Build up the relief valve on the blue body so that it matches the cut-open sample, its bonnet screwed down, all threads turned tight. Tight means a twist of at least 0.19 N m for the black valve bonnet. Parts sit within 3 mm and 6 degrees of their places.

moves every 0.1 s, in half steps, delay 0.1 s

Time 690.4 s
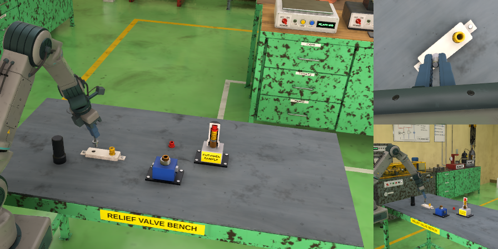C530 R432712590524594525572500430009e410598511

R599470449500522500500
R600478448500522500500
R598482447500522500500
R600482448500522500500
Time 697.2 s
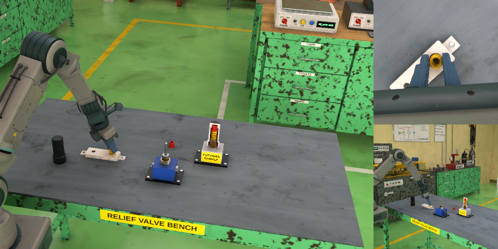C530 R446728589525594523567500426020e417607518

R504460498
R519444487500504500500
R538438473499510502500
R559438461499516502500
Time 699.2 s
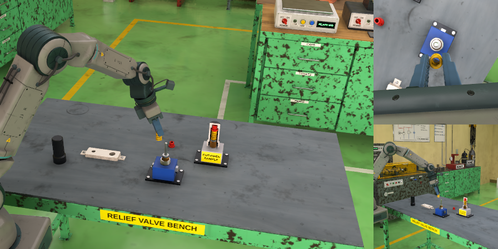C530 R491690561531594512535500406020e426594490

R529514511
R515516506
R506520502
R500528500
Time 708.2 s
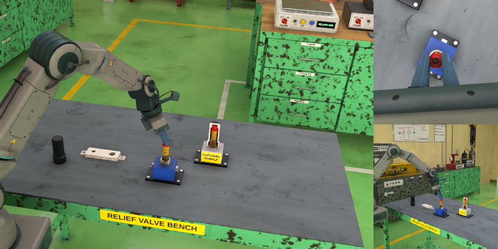C530 R496701563535593513536500407031e431599496

R499502502500500500500
hold
hold
hold
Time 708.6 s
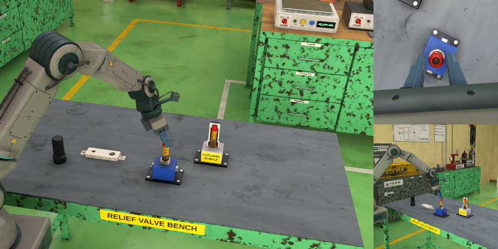C530 R496701563535593513536500407031e431599496

R500480500
R493464500500500500506
R459466506498492503500
R422482514496484509506
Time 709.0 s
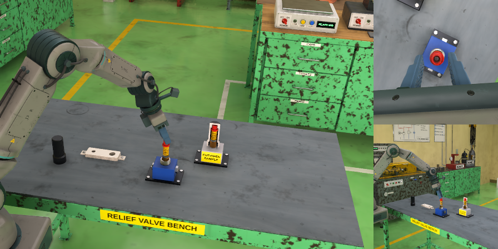C530 R494696563535593514536500407037e430597494

R401498519495482511500
R394508519495480511507
R391514519495478511500
R390514518494480513506
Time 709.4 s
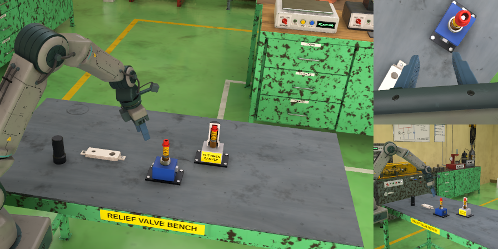C530 R473696567526596514549500413050e424593493

R390514518492480511500
R393514518492480511507
R391514519493478510500
R393514518493478510506
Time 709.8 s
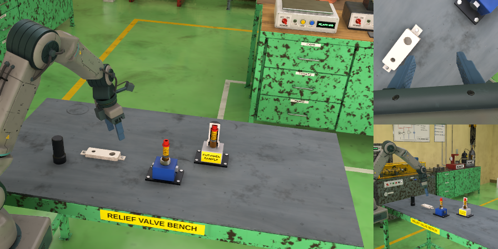C530 R450699571516598512562500421063e419592494

R391512516490480510500
R391514516490480510506e478504524
R393514518490480510500
R394514516491480509506
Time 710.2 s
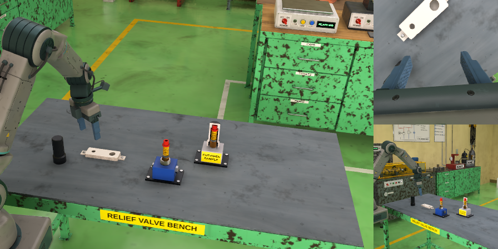C530 R426702574508599508573500432075e415592498

R396512515491480509500
R402512514490480508503
R423510512491484506500
R447506509495490504500
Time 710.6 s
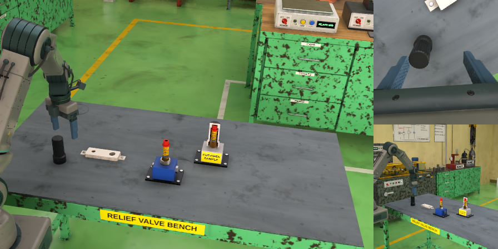C530 R405705577502600501583499444084e411594504

R473502503
hold
hold
hold
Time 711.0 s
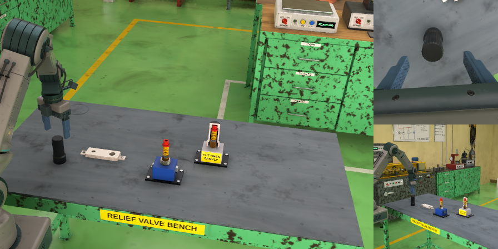C530 R400705578500600500584500446084e410595507

hold
R497516505500498500479
R493532510500498500478
R494542508
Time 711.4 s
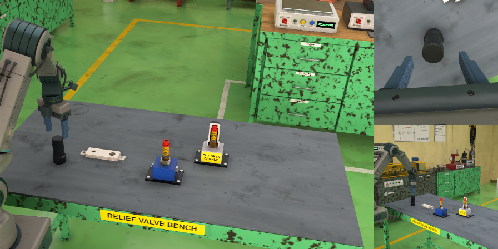C530 R399709579500600500585500447062e410597509

R498544503
R500542500
R501538498
R501522498
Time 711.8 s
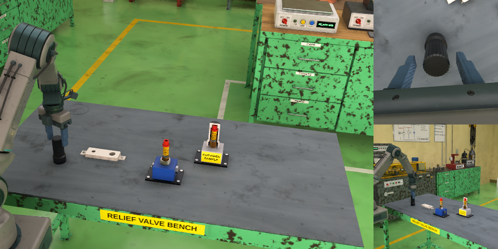C530 R399717579500600500585500447062e411600513

hold
hold
R500500500500500500460
R500500500500500500460
R500500500500500500460
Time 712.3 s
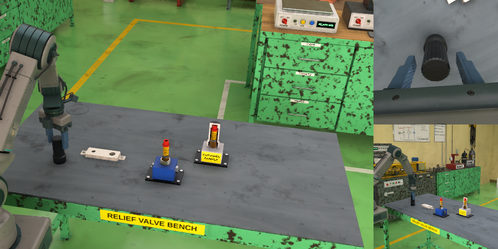C530 R399719579500600500584500446045e412601514

R500498500500500500463
hold
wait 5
R504478501500502500500
R514460498500504500500
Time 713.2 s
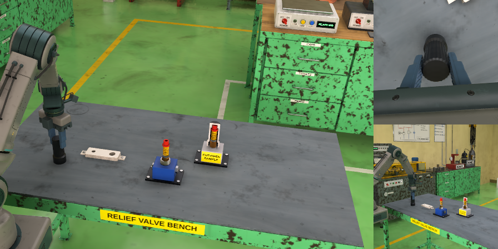C530 R399719579500600500584500446038e411601514

R540448491502510501500
R570446488500518500500
R589448484500522500500
R595454483500524500500
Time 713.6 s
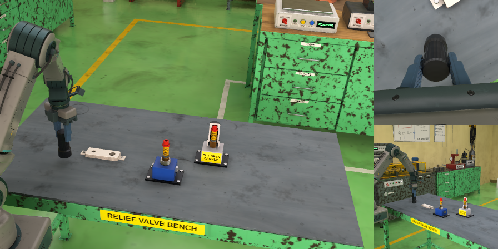C530 R407709578500600500580500440038e413597508

R597458483500524500500
R599456484500526500500
R597456483500526500500
R596456482500524500500
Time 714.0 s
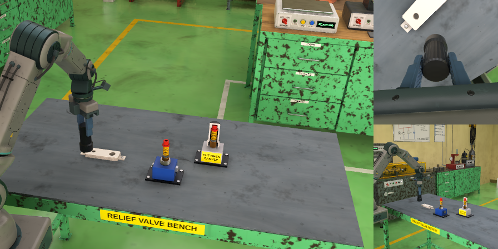C530 R428700575500600500568500427038e418595500

R596456482501524498500
R597456483501524498500
R597456483500524500500
R597458483500526500500
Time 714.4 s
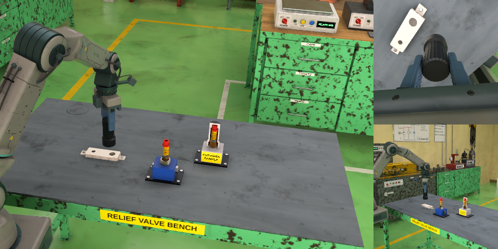C530 R451690570500600500552500414038e424595495

R597458483500526500500
R596456482500524500500
R595456483500524500500
R596458484500524497500
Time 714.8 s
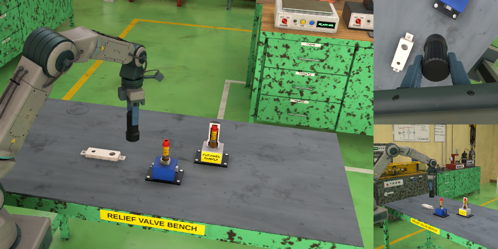C530 R470683567499600500537500407038e429597494

R595462483500524497500
R587470483500522500500
R567490488500518500500
R542510493500510500500
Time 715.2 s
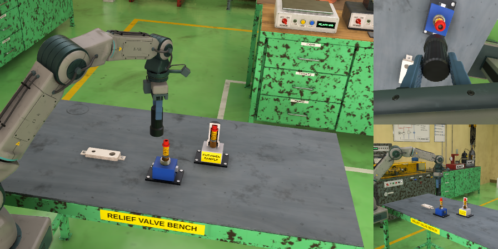C530 R490675564500600500520500402038e436602496

R517510497501504498500
hold
R498496499
hold
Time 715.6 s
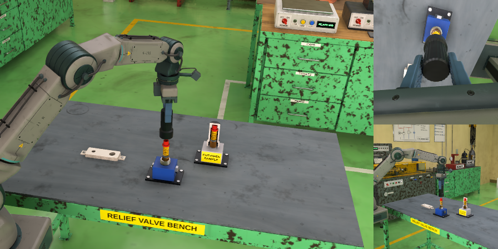C530 R496677563500600500515500401038e439605496

hold
hold
hold
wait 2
R498508499
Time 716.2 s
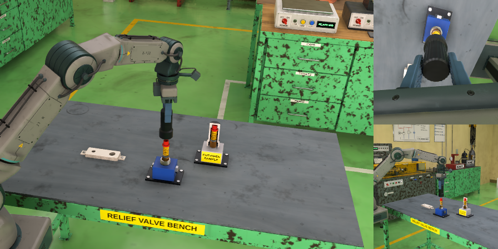C530 R495677563500600500515500401038e439605496

R500522497
R501532498
R501536498
R500542500
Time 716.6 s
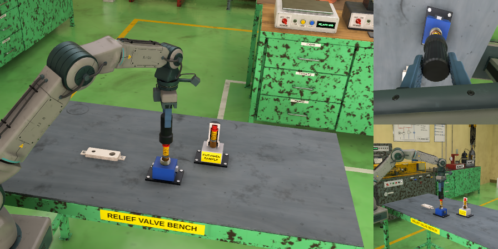C530 R496683563500600500515500401038e440606497

R498550499
R498554499
R498554499
R500542500
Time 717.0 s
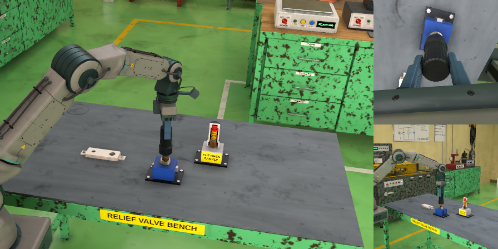C530 R495696563500600500515500401038e442609498

R500530500
R498522499
R498516499
R498508499
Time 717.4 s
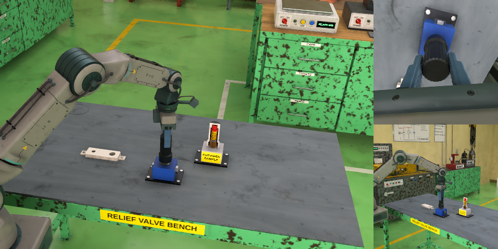C530 R495702563500600500515500401038e444611499

hold
hold
R500500500500532500500
R500500500500564500500
R500500500500588500500
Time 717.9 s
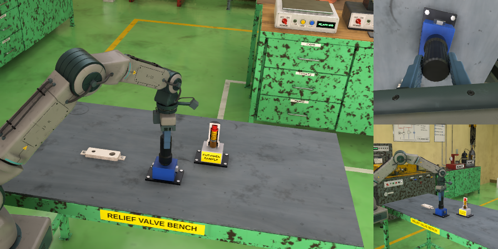C530 R495702563500600500506500400038e443610500

R500500500500602500500
R500500500500610500500
R499500502500612500500
R499500502500610500500
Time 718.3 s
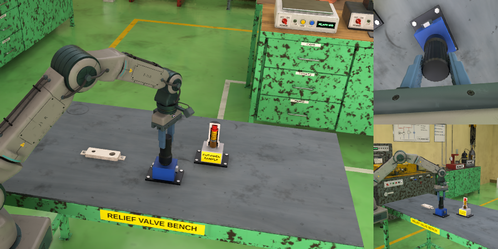C530 R495702563500600500439500421038e439610503

R500500503500610500500
R500500503500610500500
R500500503500610500500
R500500503500610500500
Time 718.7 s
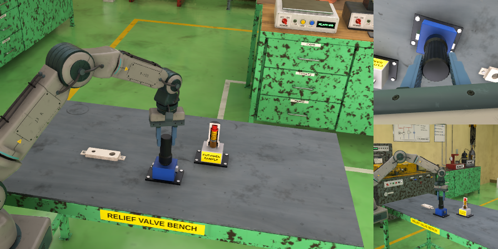C530 R495702562500600500400500491038e435610508

R502500504500612500500
R503500502500612500500
R503500502500610500500
R503500502500610500500
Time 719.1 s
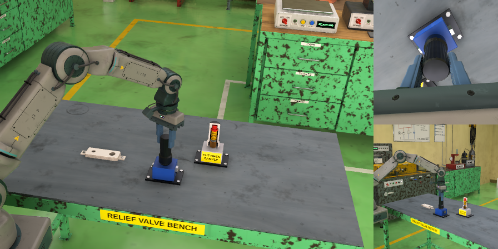C530 R495702562499600500426500567038e431610512

R503500502498610499500
R503500502500610497500
R503500502500612497500
R503500502498612499500
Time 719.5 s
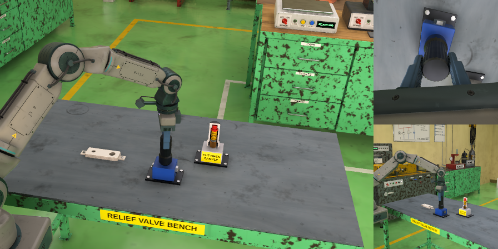C530 R495703563500600500508500600038e426612518

R502500501500610500500
R502500501500610500500
R502500501498610499500
R502500501498610499500e479520530
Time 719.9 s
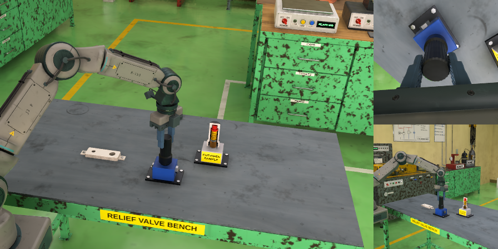C530 R495703563499600500572500570038e423614522

R502498501498608499500
R502498501500596500500
R502498501500578500500
R502498501500546500500
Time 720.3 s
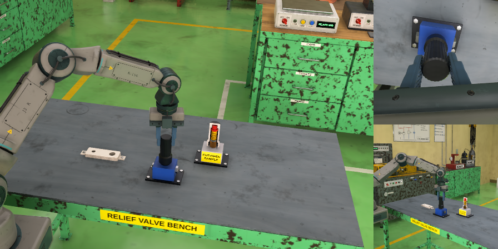C530 R495703563500600500600500500038e419617527

hold
R500498500500502500500
hold
R500502500500500500510
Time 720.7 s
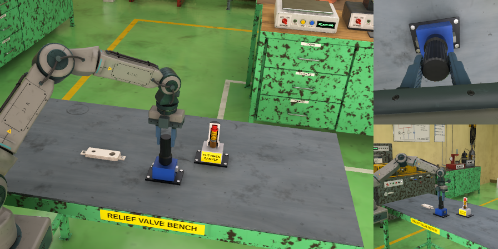C530 R495703563500600500598500479038e419618528

hold
hold
hold
R500500500500494500500
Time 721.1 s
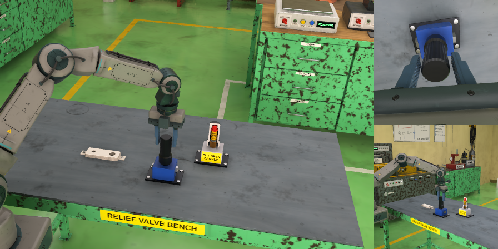C530 R495703563500600500598500479048e419618528

R500500500500468500500
R500500500500438500500
R501500498500412500500
R501500498500398500500
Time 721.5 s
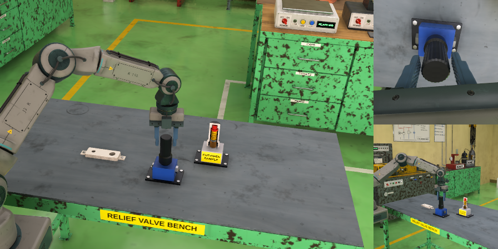C530 R495703563500600500599500510048e420617527

R500500500500392500500
R498498499500390500500
R501500498500388500500
R500500500500388500500
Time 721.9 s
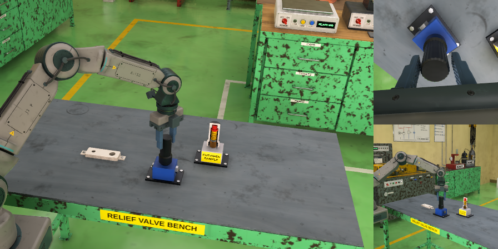C530 R495703563500600500553500585048e424614521

R500500500500390500500
R500500500500390500500
R500498500500390500500
R500498500500390500500
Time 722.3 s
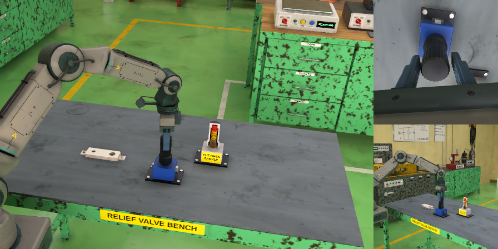C530 R495703563500600500474500597048e428611516

R498500499500390500500
R500502500500390500500
R500500500500390500500
R500498500500390500500
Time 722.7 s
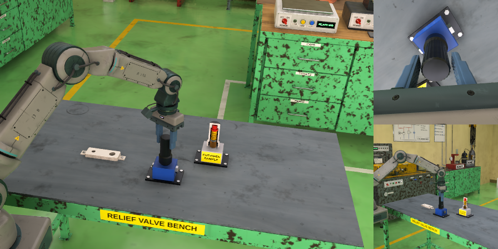C530 R495703563500600500417500556048e432610512

R501500498500390500500
R501500498500388500500
R500500500500388500500
R500500500500390500500
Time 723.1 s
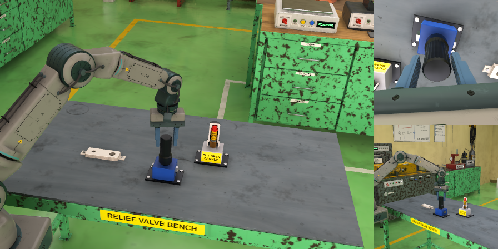C530 R496703563500600500403500477048e436610507

R500500500500390500500
R500500500500390500500
R500500500500390500500
R500500500500392500500e515502486
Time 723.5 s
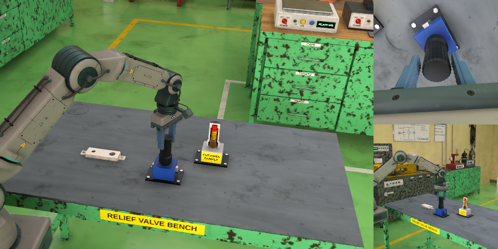C530 R495703563500600500450500413048e440610503

R500500500500404500500
R498500499500422500500
R498500499500454500500
hold
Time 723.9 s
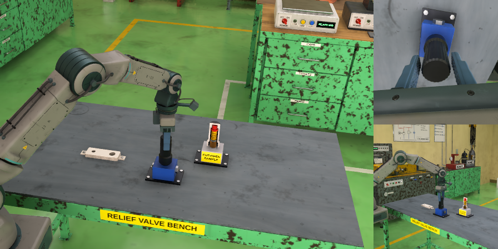C530 R495703563500600500515500401048e444611499

hold
R500500500500502500460
R500500500500500500460
R500500500500500500460
